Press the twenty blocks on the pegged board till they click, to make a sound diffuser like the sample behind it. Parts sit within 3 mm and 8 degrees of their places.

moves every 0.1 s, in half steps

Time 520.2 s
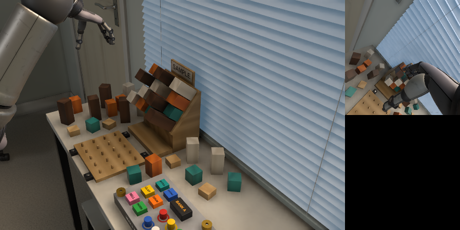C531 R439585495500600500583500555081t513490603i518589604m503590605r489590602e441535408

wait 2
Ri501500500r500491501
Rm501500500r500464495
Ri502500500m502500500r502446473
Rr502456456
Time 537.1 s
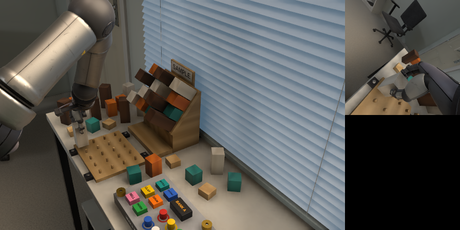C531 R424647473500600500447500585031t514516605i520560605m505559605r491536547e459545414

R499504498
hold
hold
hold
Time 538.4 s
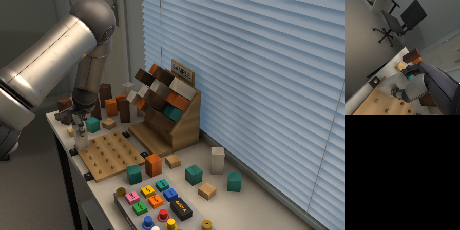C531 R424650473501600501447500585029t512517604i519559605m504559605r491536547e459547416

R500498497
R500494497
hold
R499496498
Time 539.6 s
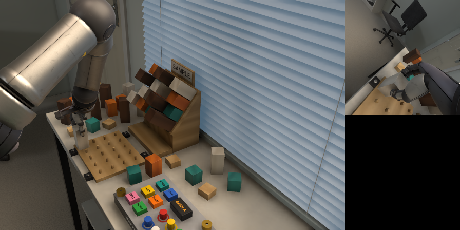C531 R424649473500600500447500585035t512515604i520563606m504563606r491536547e459546415

R500466500t500493500i500507500m500507500r500499502
R501444507500498500500t500495500m500505500r500499504
R501434517500494500500t500498500i500503500r500499504
R505456547500486500500t500498500i500503500m501503500r500499505
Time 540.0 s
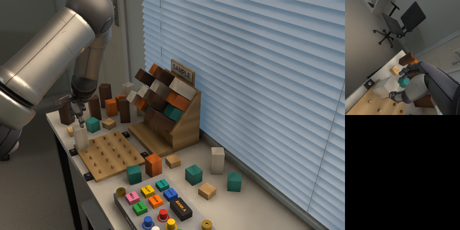C531 R424640475501600500445500583045t512510604i520568606m505568606r491535551e459542411

R508490581500476500500r500499504
R512520601500470500500r500499504
R513536605501470502500
R511544594501472502500
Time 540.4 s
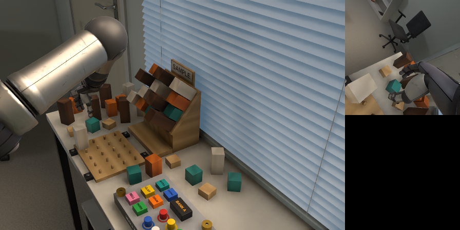C531 R426643492500600500431500572049t512508604i520570606m505570606r491534555e464557417

R507546576501478502500
R504544553500484500500
R502540532
R501530514502496499500
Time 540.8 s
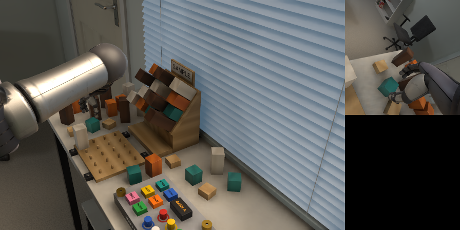C531 R427651501500600499425500566049t512508604i520570606m505570606r491534555e461573424

R501520504
R500510500
R500504500
hold
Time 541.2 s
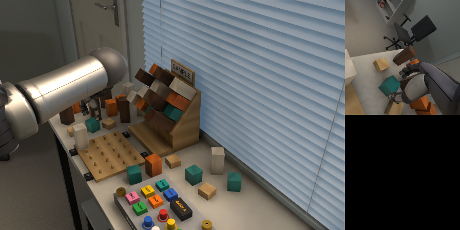C531 R427653502500600500424500565049t512508604i520570606m505570606r491534555e461576424

R500500500
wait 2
R498512501500502500500
R498526501500504500500
R498534501
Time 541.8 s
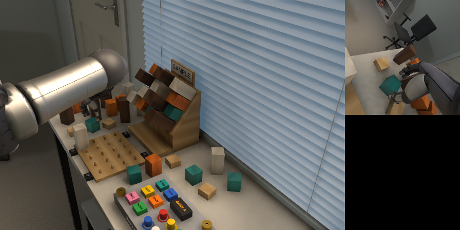C531 R427655502500600500425500566049t512508605i520570606m505570606r491534555e460577425

R497534500t500505500i500497500m500495500
R497526500i500496500
R499518498t500505500i500496500m500494500
Rt500504500i500495500m500494500
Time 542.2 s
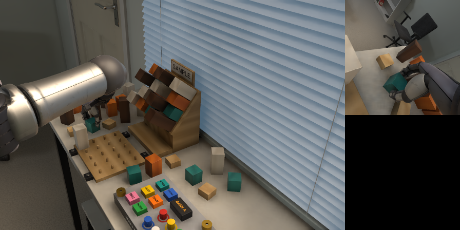C531 R427661502500600500425500567041t512513605i520567606m505565606r491534555e460581425

R499504498t500504500i500495500m500494500
Rt500504500i500494500m500494500
Rt500501500i500494500m500499500
Rt500499500i500494500
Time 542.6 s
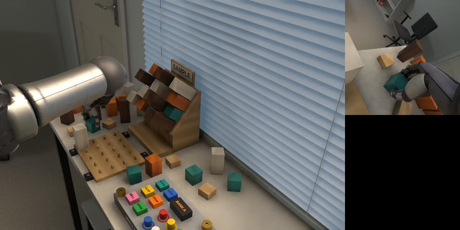C531 R427661502500600500425500567034t513514605i520561606m505560606r491534555e459581425

R500496500t500503500i500498500m500497499
R500482500t501511498i500496499m500494498r500500499
R499464498500502500500t502518497i499494498m500491497r500500497
R499438496t502518496i499493498
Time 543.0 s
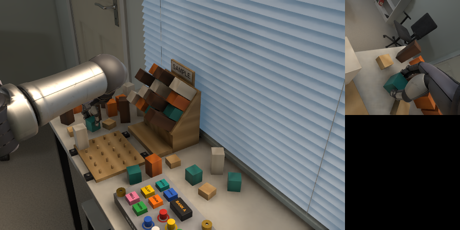C531 R427659502500600500426500567032t513515605i520559606m506559605r491534554e460579425

R501418489502502499500t501518496i499492498m499491497
R503404475500504500500r500500498
R506400459500506500500m499490497r500500498
R508408440500510500500r500500498
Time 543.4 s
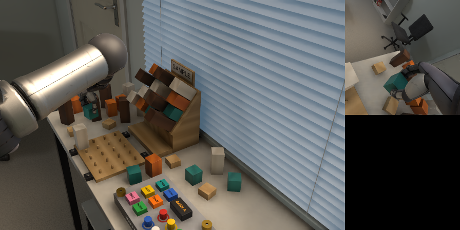C531 R428643498500600500427500569031t513516604i520559606m505559605r491534551e463565420

R510422420500514500500
R514446402500516500500m500491497r500501498
R515468391500518500500
R515492385500520500500
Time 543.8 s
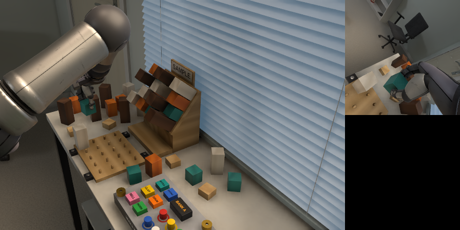C531 R430632482501600501434500575031t513516604i520559606m505559605r491534549e467547407

R514512386498520501500r500501498
R513536395498518501500
R512556406498516501500
R511570430499512498500
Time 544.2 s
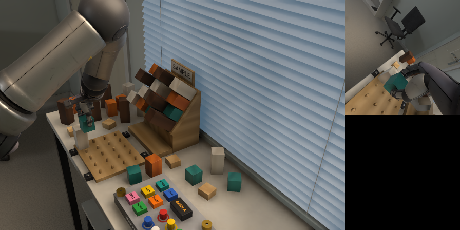C531 R433637463500600501444499583031t513516604i520559606m505559605r491535547e469540397

R507574454
R503568475499502498500
R501554489
R499536496
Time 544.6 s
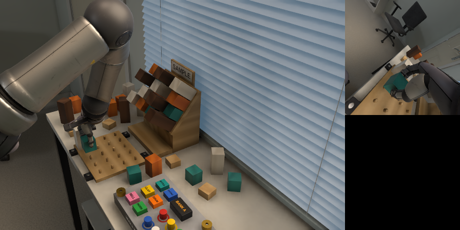C531 R435648457501600501446500584031t513516604i520559606m505559605r491535547e470545401

R497522500500500500500
R498512501
hold
hold
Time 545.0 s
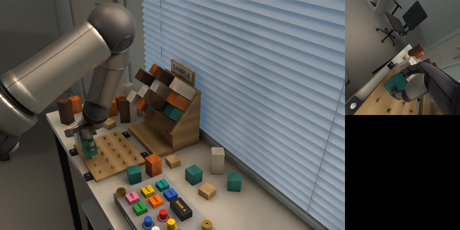C531 R435652456500600501446499584031t513516604i520559606m505559605r491535547e470547403

hold
R498504501
R498508501
R498512501
R498510501
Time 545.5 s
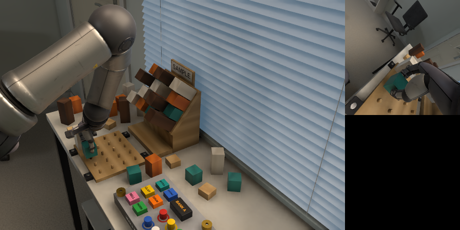C531 R435653457500600501446500584031t513516604i520559606m505559605r491535547e470548404

R498508501
R498506501
R498508501
R498508501
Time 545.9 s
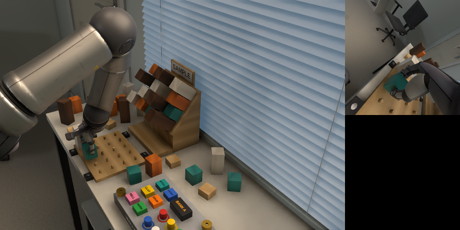C531 R434655457500600501446500584031t513516604i520559606m505559605r491535547e470549404

hold
hold
R499500498
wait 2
R500504500t500521495i499490498m500489497r500501500
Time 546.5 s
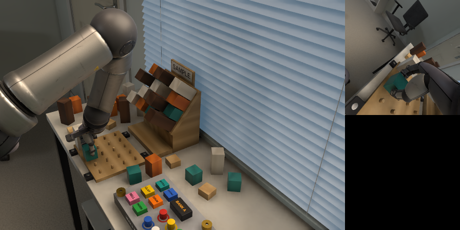C531 R434656457501600501446500584031t513516604i520559606m505559605r491535547e471550405

R498510501t502532489i498484495m499484494
R498516501t503536486i498481494m499481492
R497520500t504537486m499480492
R499522498
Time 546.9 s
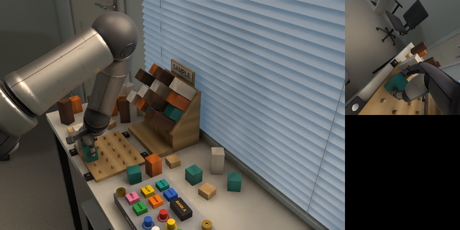C531 R434658457501600501446499584030t512516604i520559605m505559605r491536547e471552406

R499524498m499481492
R500522500
R500520500
R500508500
R502496499
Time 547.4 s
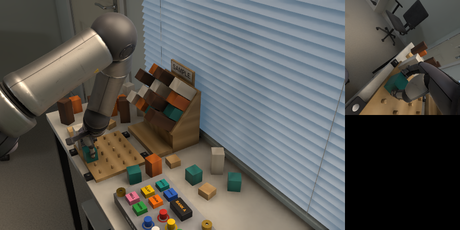C531 R434659457501600501446499584029t512516605i519558605m505558605r491536547e471552406

R502494499
R500494500
R500494500
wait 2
R500498500t502520495i499490497m500490496
Rt499500500i500499500m500499500
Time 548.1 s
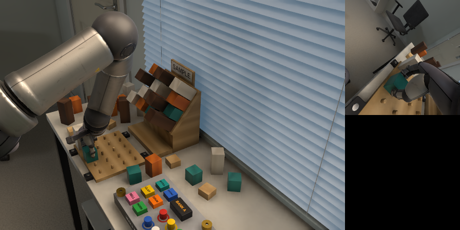C531 R434658457500600501446499584030t512516605i520559605m505558605r491536547e471552406

Rt500499500i500502500m500501500
R500496500t500498500i500503500m500503500
R499482498t500497500i500504500m500503500
R502464499t500499500i500501500m500501500
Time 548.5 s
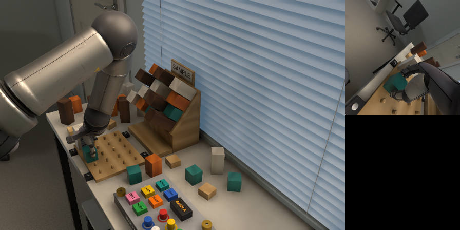C531 R435657457501600501446499584036t512513605i520562605m505562606r491536547e471551405

R517448492500508500500t500492499i500509500m500509500r500499503
R536440484500516500500t501494500i500507500r500499504
R560446472498528501500t501496500r500499504
R579458465498536501500t501500500r500499504
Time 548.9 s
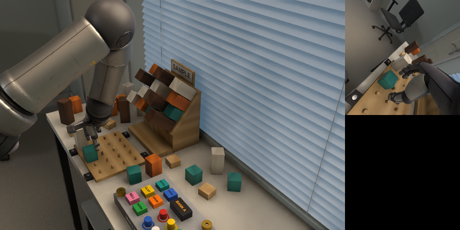C531 R439649455501600501452500588049t512507604i520569606m505569606r491535550e471543397

R591472460500540500500i500501500r500499504
R593478459500542500500t500501500
R594482461499542498500r500499502
R594484461499542498500
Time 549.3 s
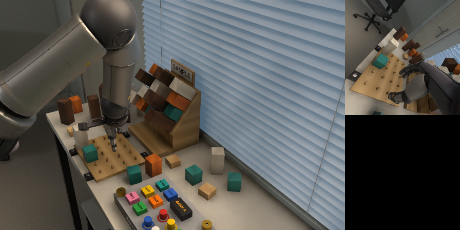C531 R457643447500600501478499598050t513508605i520570605m505571606r491534555e473538384

R594486461499542498500
R594488461500542500500
R594490461500542500500
R594492461500542500500
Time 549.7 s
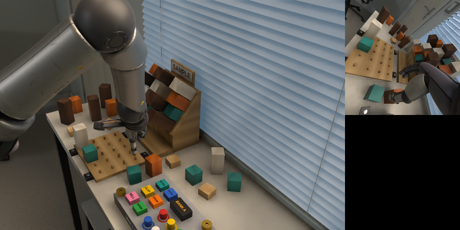C531 R475641440500600501505499600050t513508605i520570605m505571606r491534555e473536374

R594494461499542498500
R594494461499542498500
R594496461499542498500
R593500459500542500500
